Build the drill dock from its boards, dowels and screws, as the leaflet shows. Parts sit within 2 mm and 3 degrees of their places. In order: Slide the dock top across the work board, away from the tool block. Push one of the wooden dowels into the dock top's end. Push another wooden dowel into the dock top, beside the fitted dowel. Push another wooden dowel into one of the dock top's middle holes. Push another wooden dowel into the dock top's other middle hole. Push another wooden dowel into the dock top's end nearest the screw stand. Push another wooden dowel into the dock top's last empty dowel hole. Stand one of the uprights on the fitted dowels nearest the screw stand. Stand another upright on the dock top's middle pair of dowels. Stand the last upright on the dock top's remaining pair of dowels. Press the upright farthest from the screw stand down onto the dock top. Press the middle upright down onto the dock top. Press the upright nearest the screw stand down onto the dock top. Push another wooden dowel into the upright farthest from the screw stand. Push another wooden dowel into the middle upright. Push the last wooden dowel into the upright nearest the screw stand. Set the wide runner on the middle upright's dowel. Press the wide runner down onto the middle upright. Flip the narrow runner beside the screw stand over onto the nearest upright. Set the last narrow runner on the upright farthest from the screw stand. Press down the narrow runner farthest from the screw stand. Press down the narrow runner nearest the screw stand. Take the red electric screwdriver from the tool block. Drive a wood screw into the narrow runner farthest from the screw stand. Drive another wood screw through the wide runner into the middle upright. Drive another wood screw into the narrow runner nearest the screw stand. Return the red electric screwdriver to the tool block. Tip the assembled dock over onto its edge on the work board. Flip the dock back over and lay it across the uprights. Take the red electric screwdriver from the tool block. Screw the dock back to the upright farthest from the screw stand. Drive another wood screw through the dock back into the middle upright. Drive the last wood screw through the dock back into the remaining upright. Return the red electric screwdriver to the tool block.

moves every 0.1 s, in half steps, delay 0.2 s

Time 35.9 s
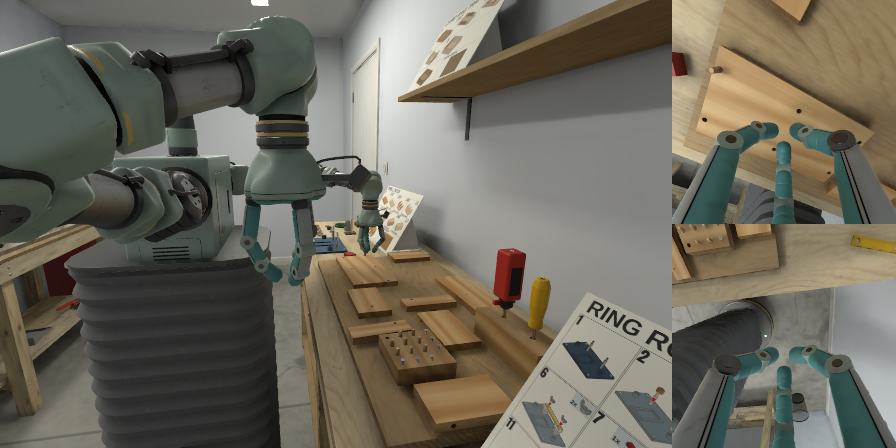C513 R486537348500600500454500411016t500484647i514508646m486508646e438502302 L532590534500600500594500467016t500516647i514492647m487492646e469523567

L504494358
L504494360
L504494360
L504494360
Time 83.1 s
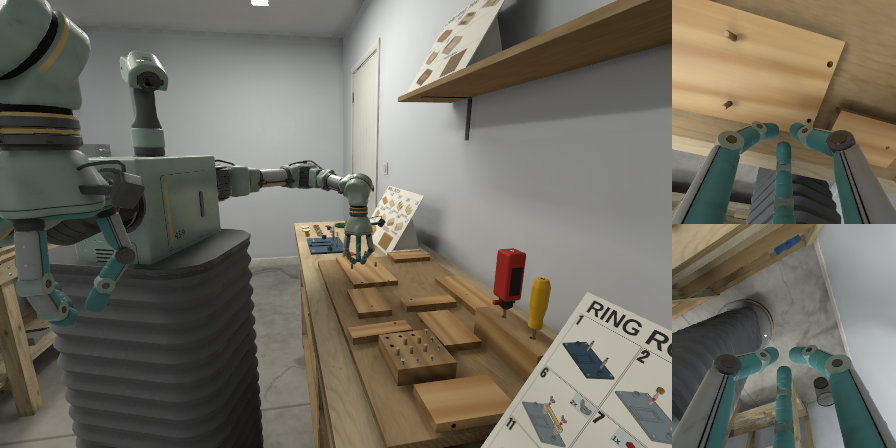C513 R435537326500600500428500431016t500484647i514508646m486508646e376502297 L520590506501600500582499443015t500516647i513492646m487492646e473524558

L524492359
L524492357
L524492357
L524492357
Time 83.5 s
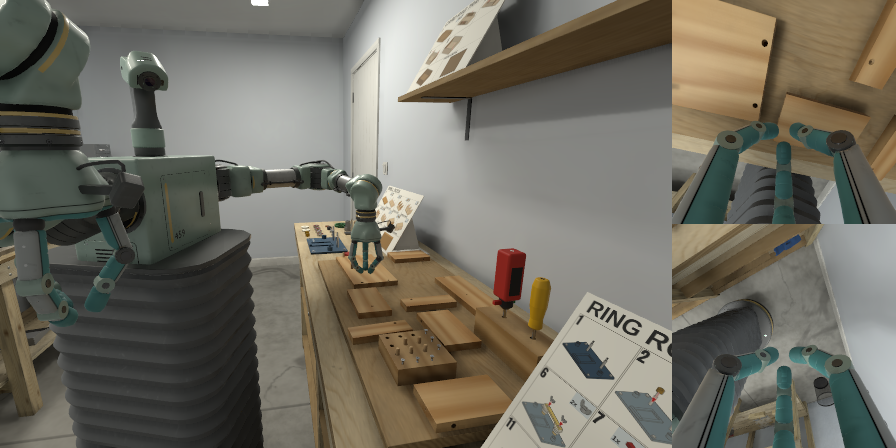C513 R435537326500600500428500431016t500484647i514508646m486508646e376502297 L524589483500600500582500443016t500516647i514492646m487492646e486524543

L524492359
L524492359
L524492359
L524492359
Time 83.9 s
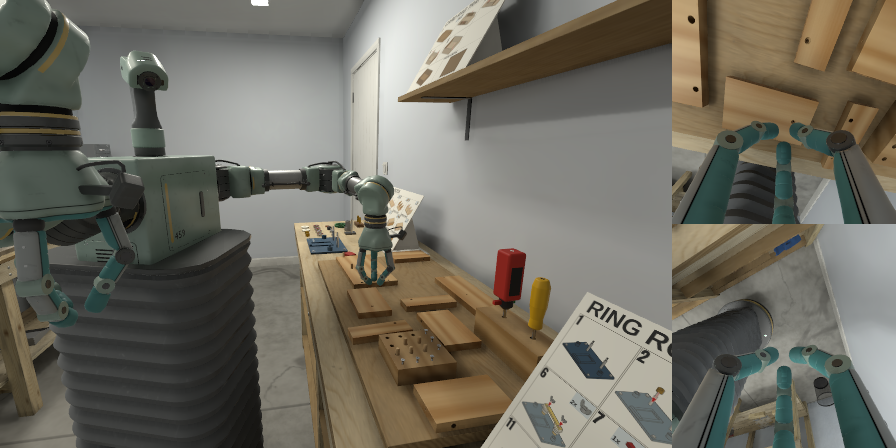C513 R435537326500600500428500431016t500484647i514508646m486508646e376502297 L528588460500600500582500443016t500516647i514492646m487492646e496524523

L524492359
L524492361
L524492361500502500500
L522494365
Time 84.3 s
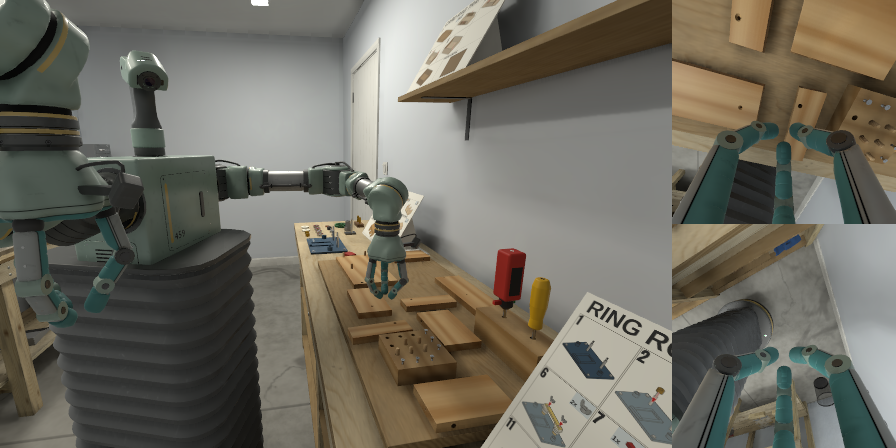C513 R435537326500600500428500431016t500484647i514508646m486508646e376502297 L532587437500600500582500443016t500516647i514492646m487492646e501524500

L521498373
L515518401
L511536433498500498500
L504538468
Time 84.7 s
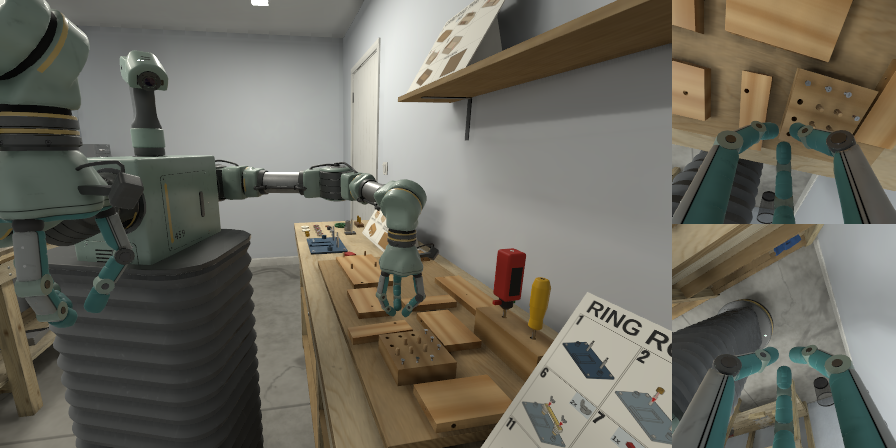C513 R435537326500600500428500431016t500484647i514508646m486508646e376502297 L535587414499600500582501443016t500516647i514492646m487492646e500523475

hold
hold
hold
hold
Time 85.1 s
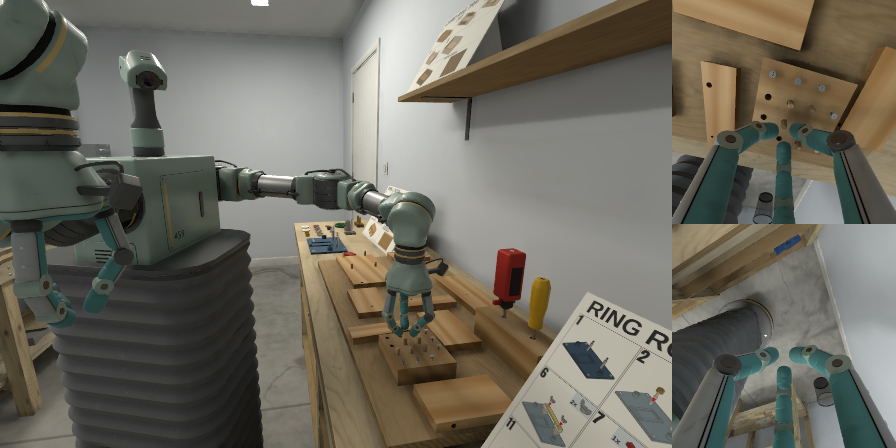C513 R435537326500600500428500431016t500484647i514508646m486508646e376502297 L537592405500600500582500443016t500516647i514492646m487492646e497527464

hold
hold
hold
hold
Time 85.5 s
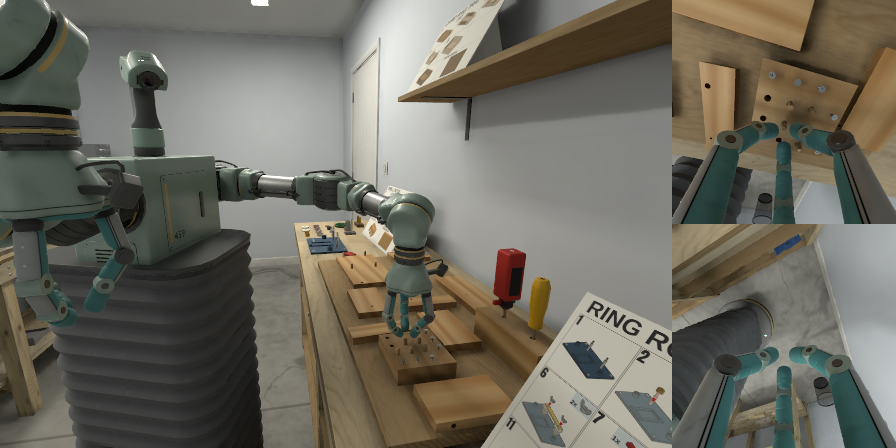C513 R435537326500600500428500431016t500484647i514508646m486508646e376502297 L537592405500600500582500443016t500516647i514492646m487492646e497527464

hold
L496508506
L495518508500498500500
L495526508
L498524506
L498516504
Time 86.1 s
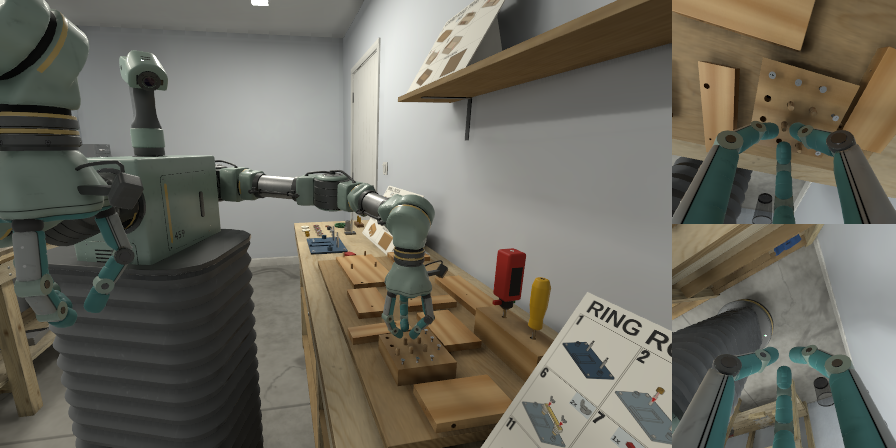C513 R435537326500600500428500431016t500484647i514508646m486508646e376502297 L537594406500600500582500443016t500516647i514492646m487492646e498528465

hold
hold
hold
hold
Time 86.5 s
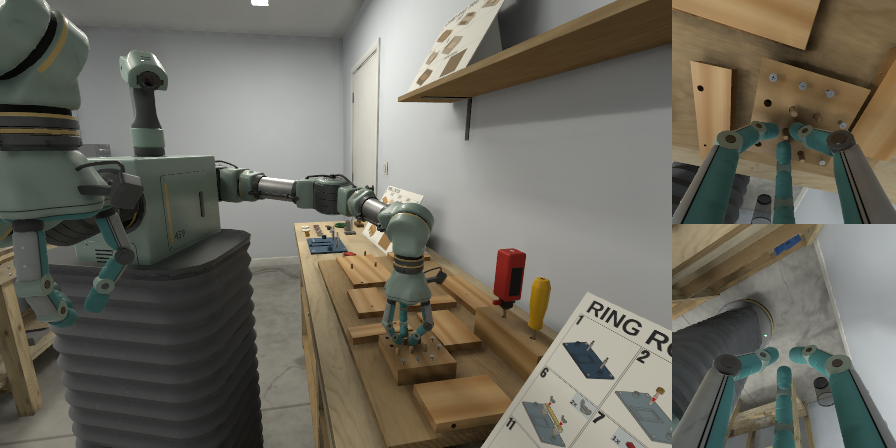C513 R435537326500600500428500431016t500484647i514508646m486508646e376502297 L537597406500600500582500443016t500516647i514492646m487492646e497530465

Lt500494499i496502500m503502500
hold
Lt500495500i496502500m504502500
Lt500496500i496502500m504502500
Lt500496500i496502500m504502500
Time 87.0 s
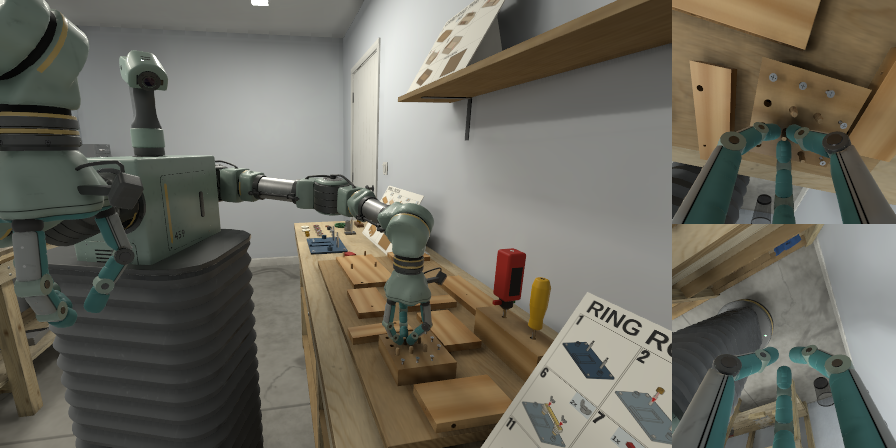C513 R435537326500600500428500431016t500484647i514508646m486508646e376502297 L537597406500600500582500443008t500511646i511494646m489493646e497530465

Lt500501500i496502500m499500500
Lt500498498i497501498m503502498
Lt500497498
L498490502i499501498
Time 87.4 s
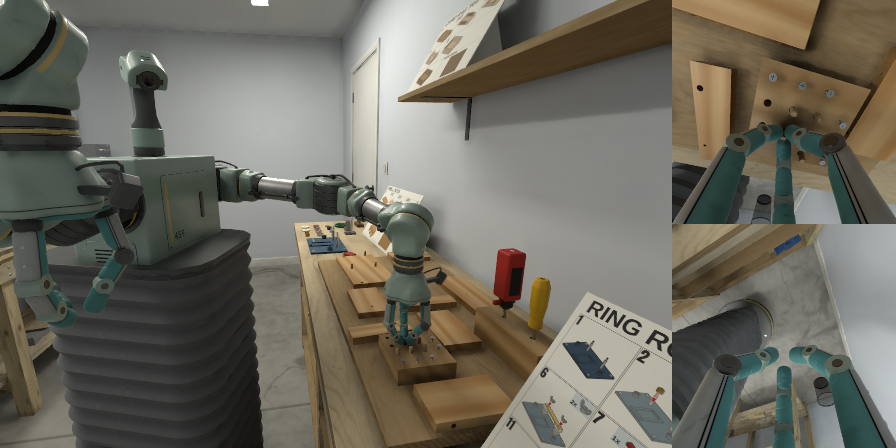C513 R435537326500600500428500431016t500484647i514508646m486508646e376502297 L537597406500600500582500443005t500510647i508495647m490494647e497530465

L498474502
L498452504
L497430508i498501499
L498428530
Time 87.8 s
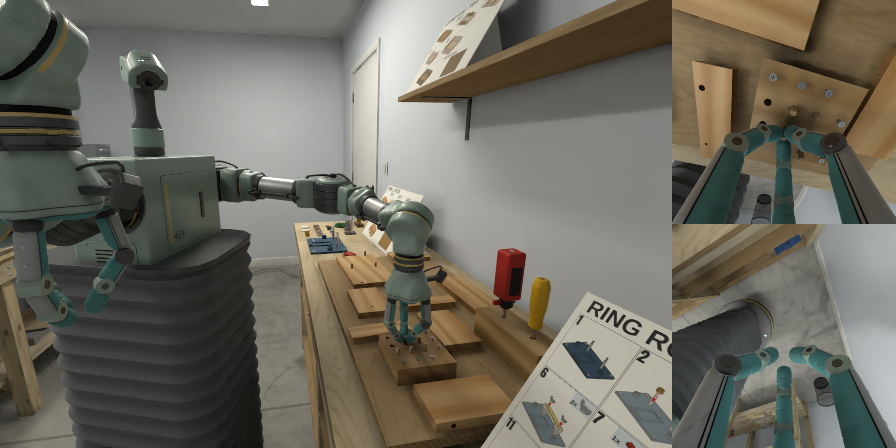C513 R435537326500600500428500431016t500484647i514508646m486508646e376502297 L537595406500600500582500443004t500509646i509495646m490494647e497529465

L501444566
L502470604e521486602
L504490633e519500626
L505500645e510508637
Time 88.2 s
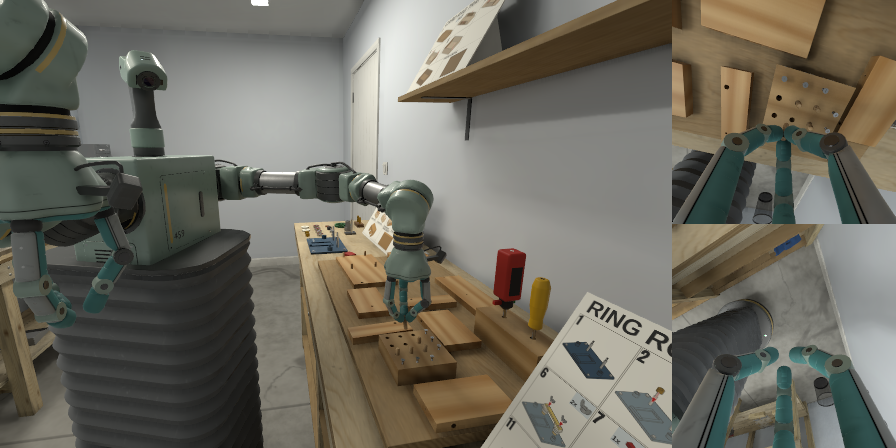C513 R435537326500600500428500431016t500484647i514508646m486508646e376502297 L537586411500600500582500443004t500509646i509495646m490494647e499523469

L505504649
L505504649
L505506647
L505506647
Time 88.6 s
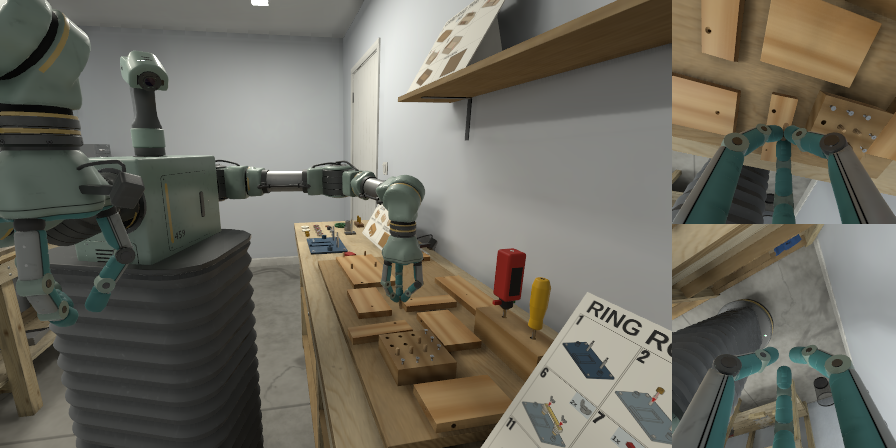C513 R435537326500600500428500431016t500484647i514508646m486508646e376502297 L539586434500600499582499443004t500509646i509495646m490494647e502523491

L505506649
L507506651
L507504651
L507506649
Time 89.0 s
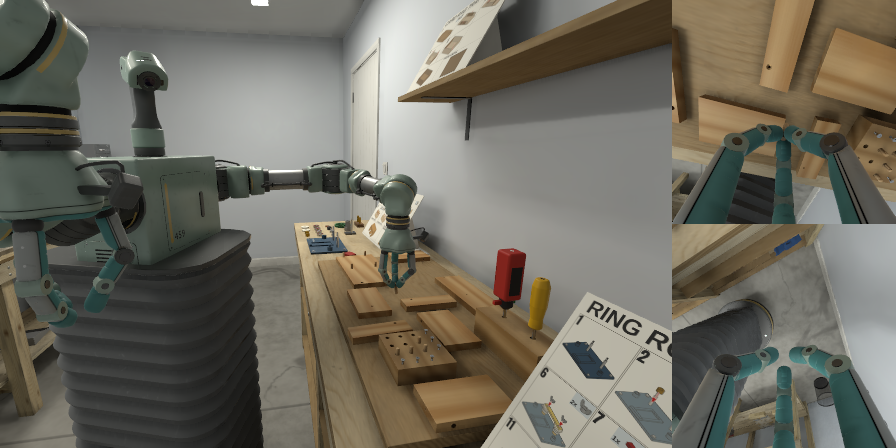C513 R435537326500600500428500431016t500484647i514508646m486508646e375502297 L541587457500600500582500443004t500509646i509495646m490494647e499523512

L505506649
L505506647
L505506647
L504514631
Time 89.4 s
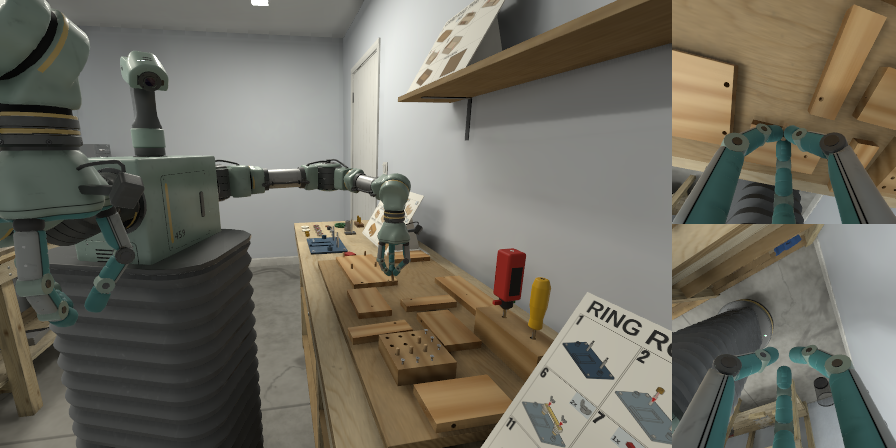C513 R435537326500600500428500431016t500484647i514508646m486508646e375502297 L542588481500600500582500443004t500509646i509495646m490494647e494522529

L503532602m504503498
L501538566
L502530534
hold
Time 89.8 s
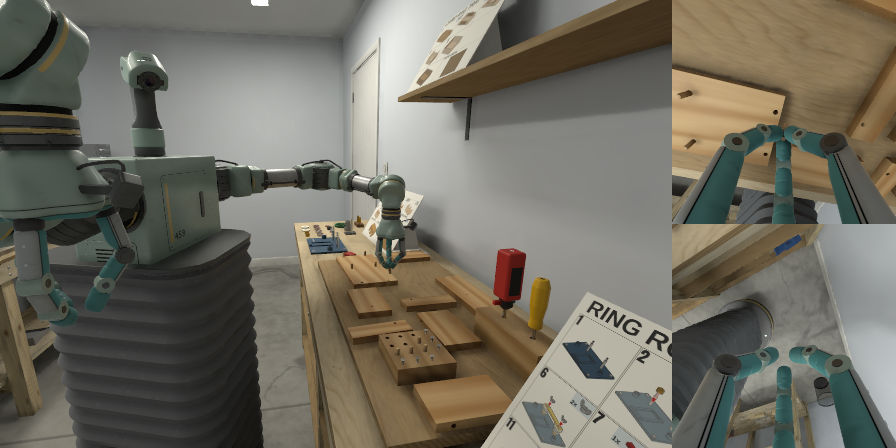C513 R435537326500600500428500431016t500484647i514508646m486508646e376502297 L544592500500600500582500443004t500509646i509495646m491494646e487523541

L498502504
hold
hold
hold
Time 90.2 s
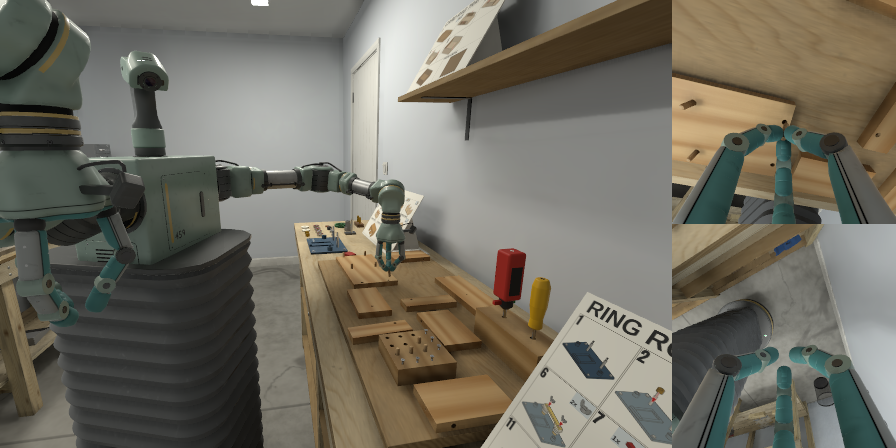C513 R435537326500600500428500431016t500484647i514508646m486508646e376502297 L544595503500600500582500443004t500509646i509495646m491494646e486525542

hold
hold
L500498498
hold
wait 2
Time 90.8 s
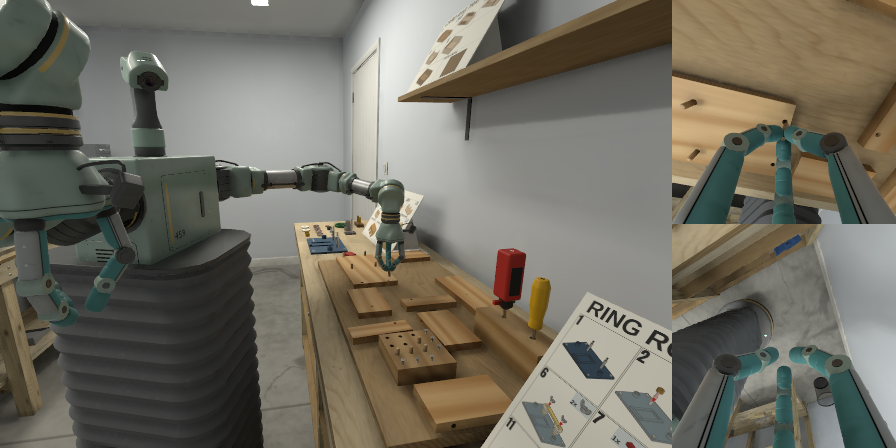C513 R435537326500600500428500431016t500484647i514508646m486508646e376502297 L544595503500600500582500443004t500509646i509495646m491494646e486525543

hold
L494506504
L490516503
L490522503
L494522504
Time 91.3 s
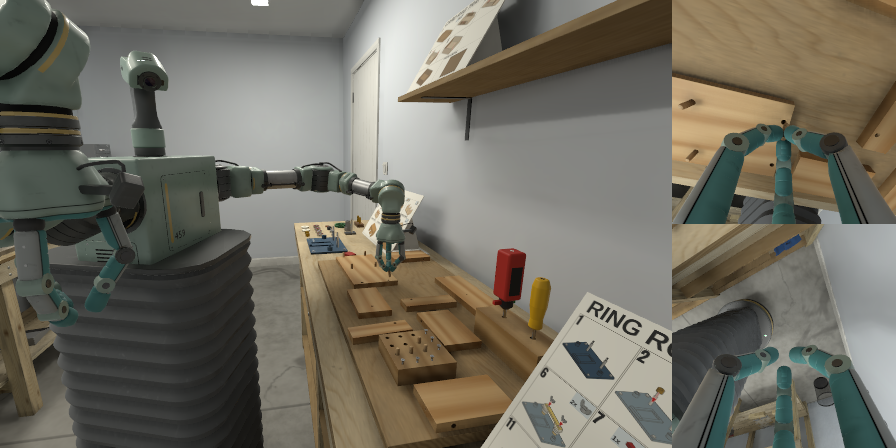C513 R435537326500600500428500431016t500484647i514508646m486508646e376502297 L544595503500600500582500443004t500509646i509495646m491494646e486525542

L496516502
L498510502
L496504504
L495500508
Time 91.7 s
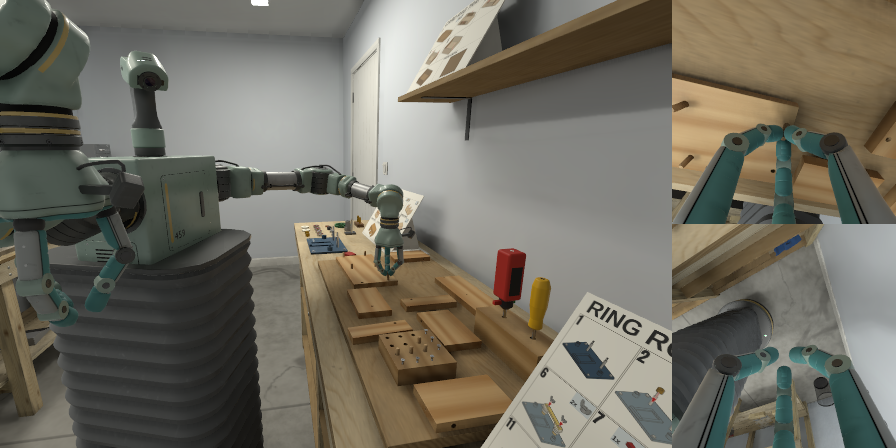C513 R435537326500600500428500431016t500484647i514508646m486508646e376502297 L543599503500600500582500443004t500509646i509495646m491494646e486527543

hold
L495498508
hold
hold
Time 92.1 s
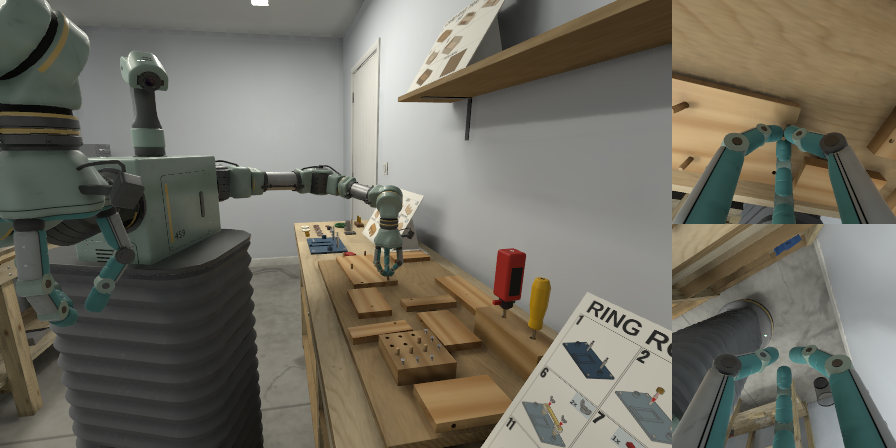C513 R435537326500600500428500431016t500484647i514508646m486508646e376502297 L543599504500600500582500443004t500509646i509495646m491494646e485528543

hold
hold
hold
Lt500499500i499501500m502501499
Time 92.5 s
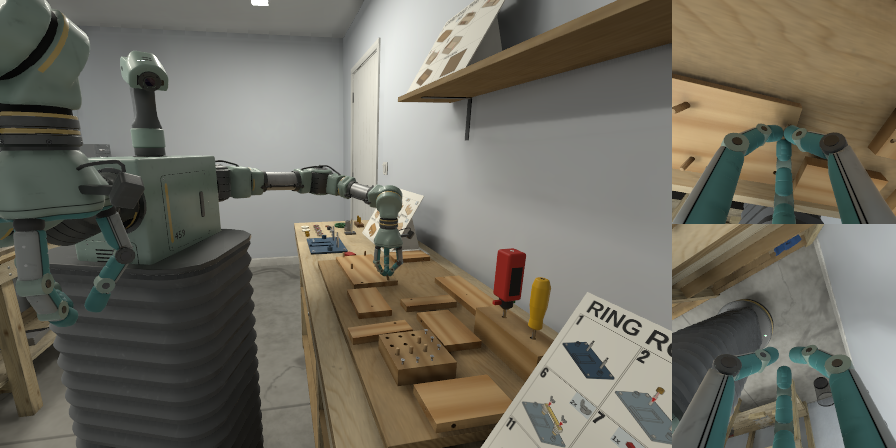C513 R435537326500600500428500431016t500484647i514508646m486508646e376502297 L543599504500600500582500443004t500509646i509495646m491495646e485528544

Lt500501500i499500500m501500500
Lt500502500i501499500m499499500
Lt500503500i503498500m497499500
Lt500504500i504498500m496498500
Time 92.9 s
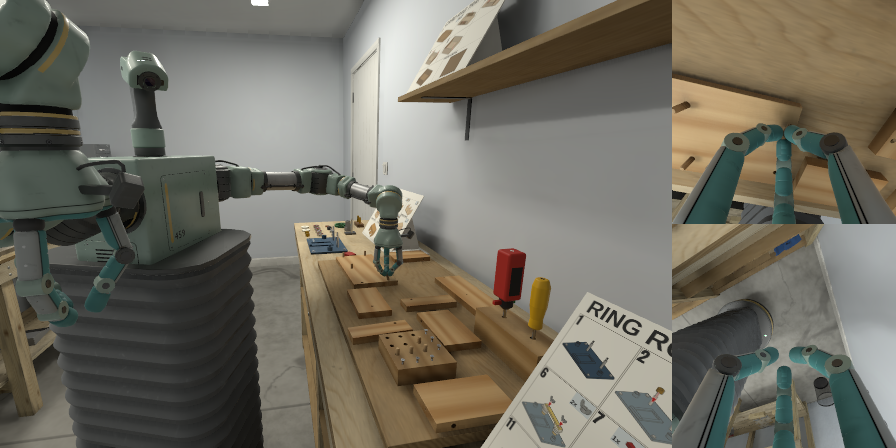C513 R435537326500600500428500431016t500484647i514508646m486508646e376502297 L543599504500600500582500443005t500510646i509495646m491494647e485528544

hold
L498498500t500502500
Lt500501500i501499500
L498488498
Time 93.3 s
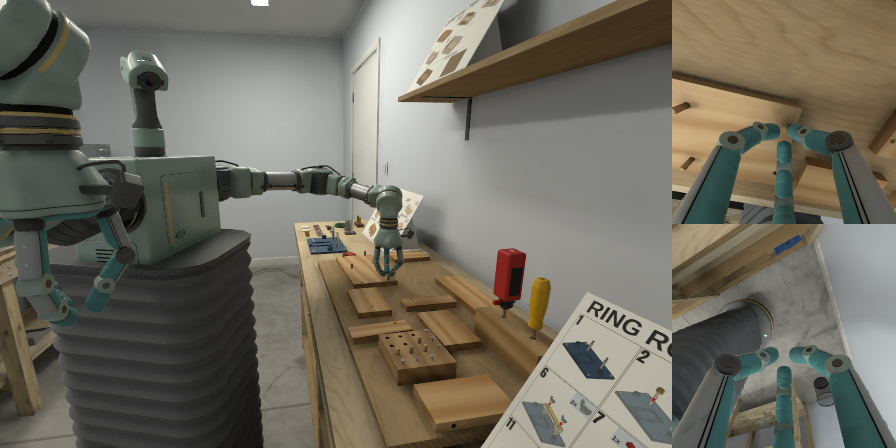C513 R435537326500600500428500431016t500484647i514508646m486508646e376502297 L543599504500600500582500443013t500515647i512493646m487493647e485528544

L502468494
L505460492
L503468492
hold
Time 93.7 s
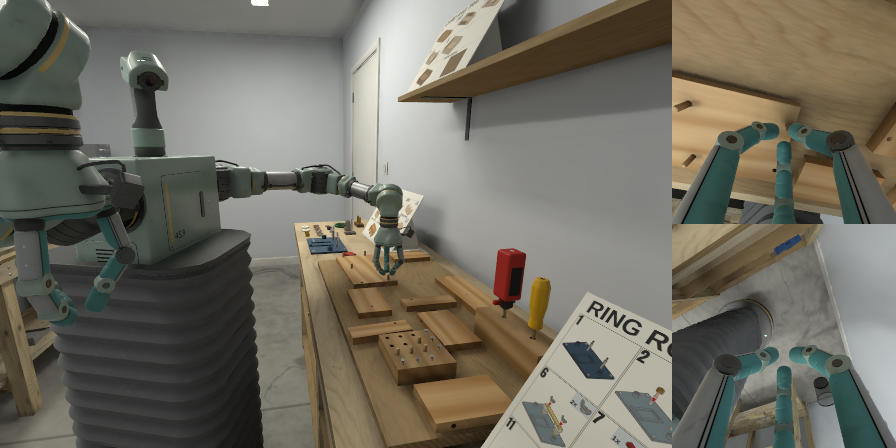C513 R435537326500600500428500431016t500484647i514508646m486508646e376502297 L543597504500600500582500443014t500515647i513492646m487492647e485527544

hold
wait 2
Lt500495500i496502500m505502500
hold
Lt500495500i496502500m505503500
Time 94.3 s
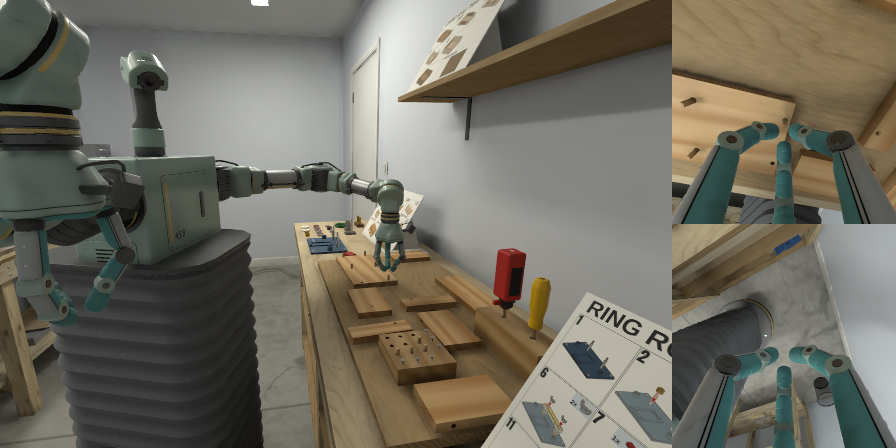C513 R435537326500600500428500431016t500484647i514508646m486508646e376502297 L543594503500600500582500443014t500515647i513492646m487492647e486525543

Lt500495500i496503500m505503500
Lt500495500i496503500m505503500
Lt500495500i496503500m504503500
L498500502t500498499i498501499m503502498
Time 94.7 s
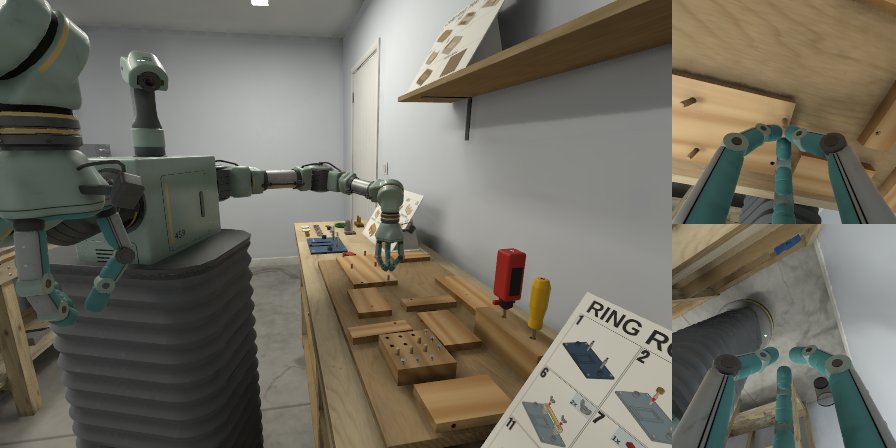C513 R435537326500600500428500431016t500484647i514508646m486508646e376502297 L543594503500600500582500443003t500509647i509495647m492495647e486525543

L500508500t500495497i494503497m507504496
L500516500t500494497i494504496m507505496
L500524500
L498526502
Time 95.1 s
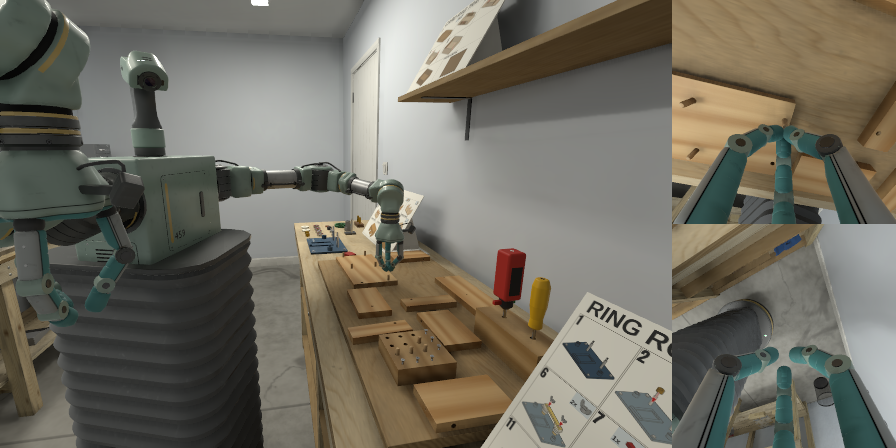C513 R435537326500600500428500431016t500484647i514508646m486508646e376502297 L544595503500600500582500443000t500507647i507496647m494496647e486525543

L498528502i494503497
L498524502
Lt500493497i491505495m509505495
Lt500494497
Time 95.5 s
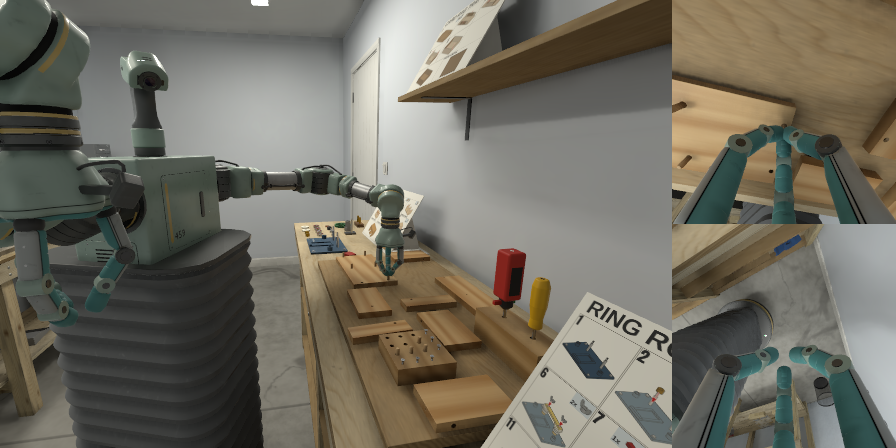C513 R435537326500600500428500431016t500484647i514508646m486508646e376502297 L544599503500600500582500443000t500506647i507496647m495497647e486527542

hold
hold
L498506504500500500500t500498499i496502498m503503498
L496496502t500501500i500500501m500501500
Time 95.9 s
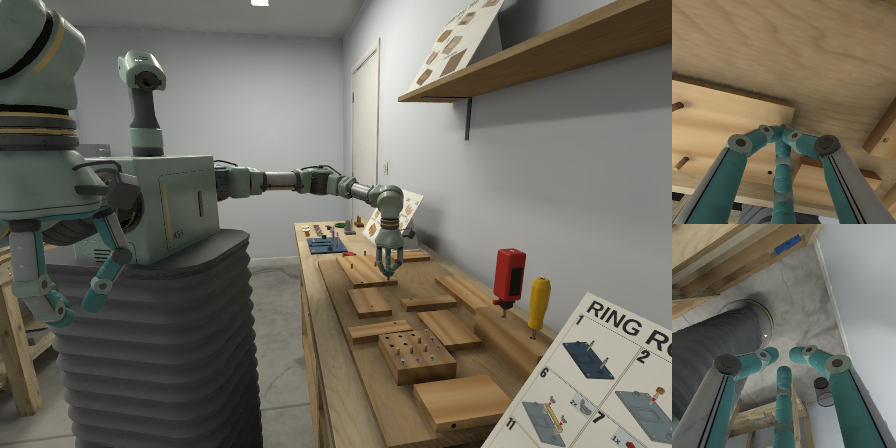C513 R435537326500600500428500431016t500484647i514508646m486508646e376502297 L544599502501600500582499443000t500504646i506496647m496496647e486528542

L496478502t500502500i501499500m499500500
L496460498t500503500i503498500m497499500
L494448477t500504500i504498500m496498500
L490448451t500509500i507496500m492496500
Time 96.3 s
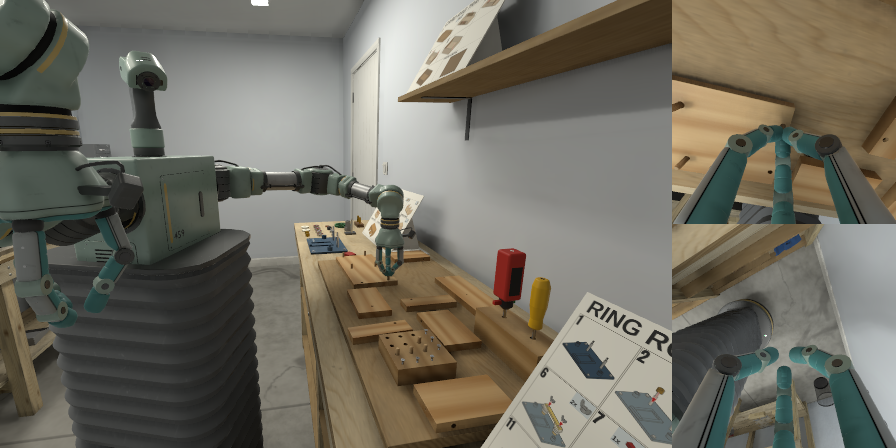C513 R435537326500600500428500431016t500484647i514508646m486508646e376502297 L544598503500600500582499443000t500506646i507496647m495496647e486527542

L486462417i505498500m493497500
L486476391
L485486373
L486490367
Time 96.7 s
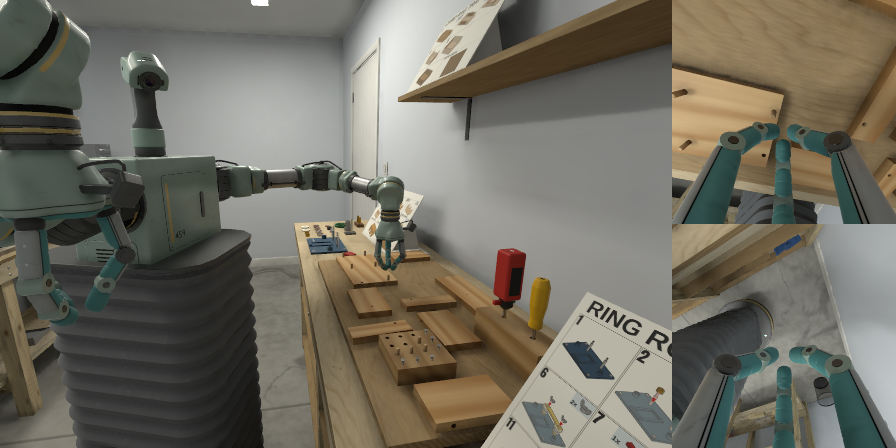C513 R435537326500600500428500431016t500484647i514508646m486508646e375502297 L543591496501600500582499443013t500514646i513492647m489492647e487524540

L484492364
L484492364
L482492364
L482492364
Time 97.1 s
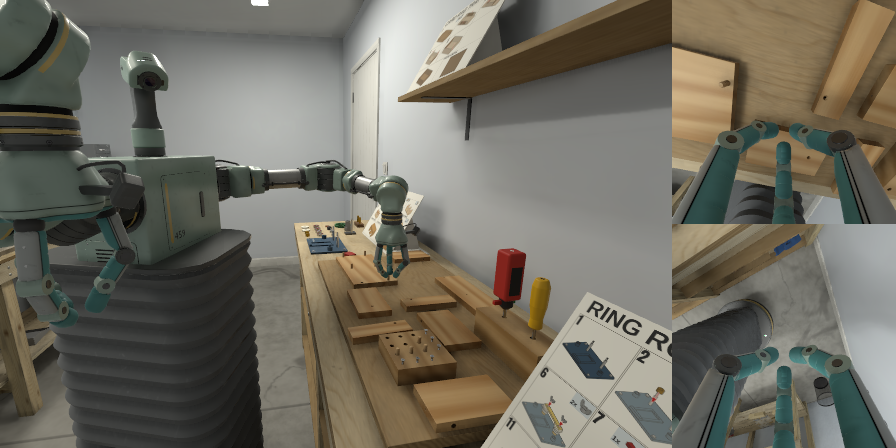C513 R435537326500600500428500431016t500484647i514508646m486508646e376502297 L540590476501600500582499443016t500516646i514492647m486492647e494523529

L482492366
L484492366
L484492366
L484492366e517506377
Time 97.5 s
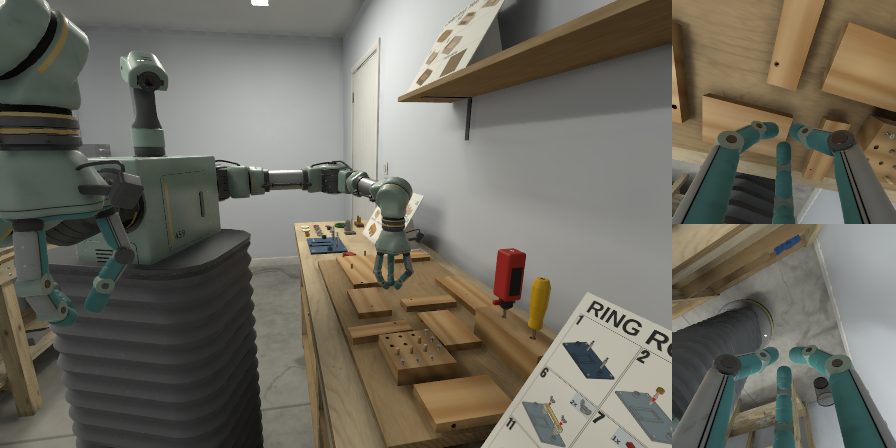C513 R435537326500600500428500431016t500484647i514508646m486508646e375502297 L538589453501600500582499443016t500516646i514492647m486492647e499523513

L482492366e507510370
L482492366
L482492366
L484492366
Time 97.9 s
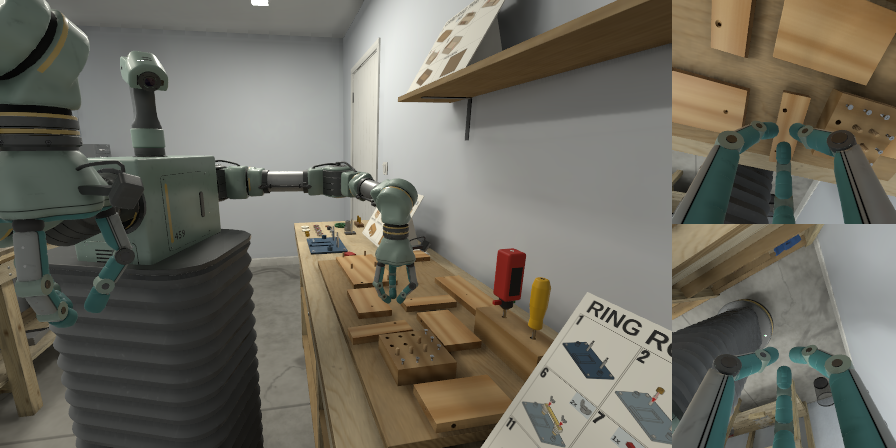C513 R435537326500600500428500431016t500484647i514508646m486508646e375502297 L535588432500600500582500443016t500516646i514492647m486492647e502524494

L483494370500502500500
L485500381
L487520409
L490538441
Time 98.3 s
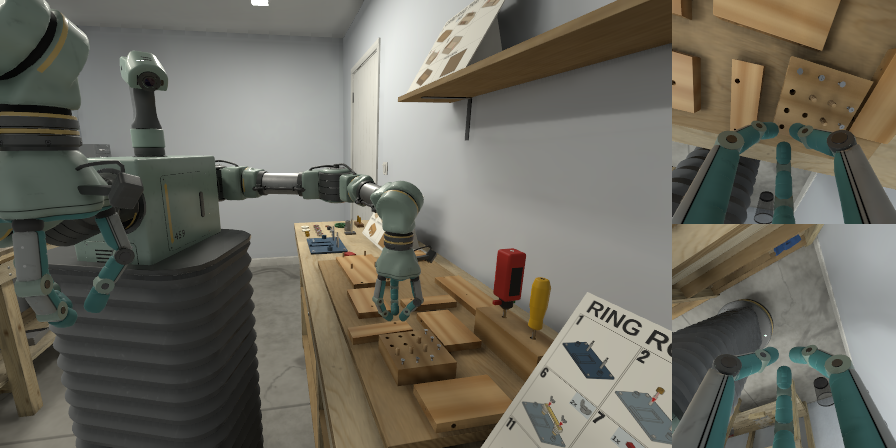C513 R435537326500600500428500431016t500484647i514508646m486508646e375502297 L532587410500600500582500443016t500516646i514492647m486492647e500524473

L494536471
hold
hold
hold
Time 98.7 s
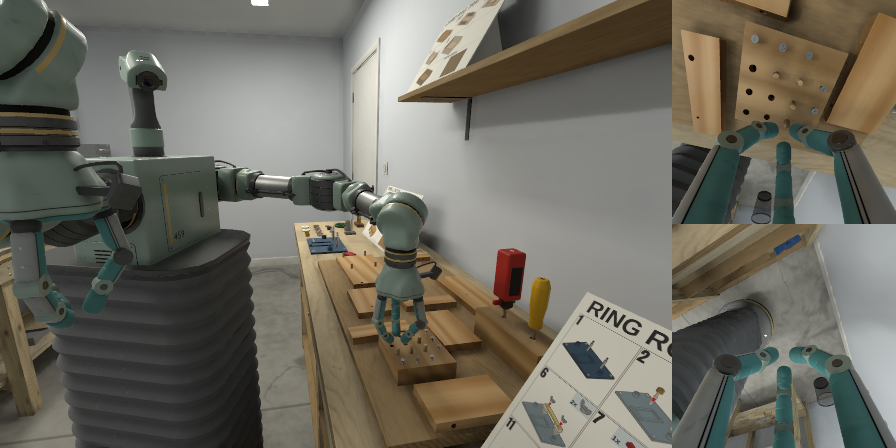C513 R435537326500600500428500431016t500484647i514508646m486508646e376502297 L531592397500600500582500443016t500516646i514492647m486492647e495527458

hold
hold
hold
hold
